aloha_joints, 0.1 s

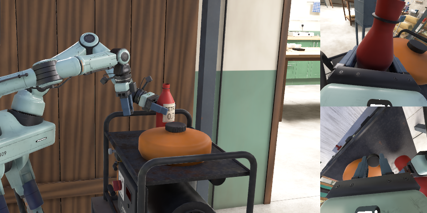R joints -22 72 63 57 104 -88 -124, 415 229 981, 14 11 -98, -27 96 7, 34. L joints 76 37 57 116 -17 -33 142, 513 402 968, 96 8 -27, 8 -100 0, 82. Torso joints 331. Camera 1278 -1197 1405, -44 87 -23, 89 46 3
[1.319, 0.646, 1.001, 2.021, -0.304, -0.582, 2.474, 0.87, -0.390, 1.263, 1.100, 0.991, 1.808, -1.535, -2.165, 0.36, 0.331]

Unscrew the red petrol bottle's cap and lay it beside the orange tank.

[1.130, 0.637, 0.857, 1.936, -0.003, -0.724, 2.364, 0.76, -0.401, 1.379, 1.045, 0.893, 1.817, -1.547, -2.105, 0.00, 0.331]
